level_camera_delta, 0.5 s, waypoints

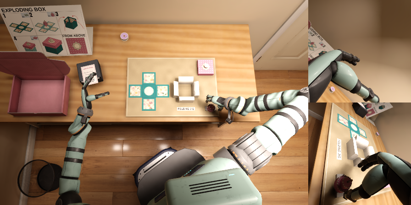R 321 1236 333, 0 100 0, -77 0 63, 62, tips 13 2 104, 18 77 105, 3 76 105. L -213 946 344, 80 -15 58, 59 11 -80, 81, tips 13 10 103, 18 -89 104, 3 -89 105. Base. Camera 2114, 1 96 27, 100 -1 0

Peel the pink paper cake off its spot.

R500534500500500500479t500511500i500489500m500490500 L501500500500500500500 B500500500
